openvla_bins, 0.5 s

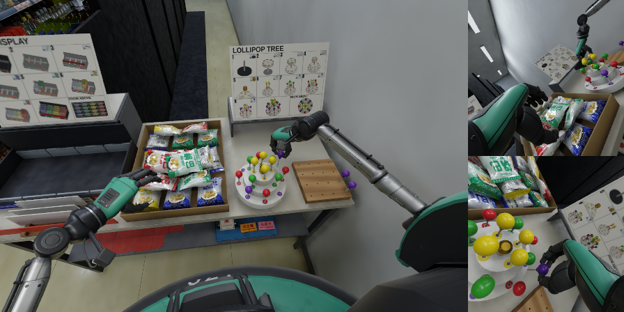R 178 -11 724, 18 64 74, -58 -54 61, 18, tips 14 30 124, 24 64 126, 6 63 125, -10 43 56, -22 42 51. L -238 103 548, 26 14 96, -40 92 -2, 64, tips 15 -7 124, 21 -86 125, 4 -86 125, -12 -87 121, -27 -89 109. Base. Camera 676, 0 -63 -77

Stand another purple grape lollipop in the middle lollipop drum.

121 129 131 128 128 128 10 128 128 128 128 128 128 128 128 128 128 128 128 128 128 128 128 128 128 128 128 128 168 128 128 128 128 128 128 128 128 128 128 128 128 128 128 128 128 128 128
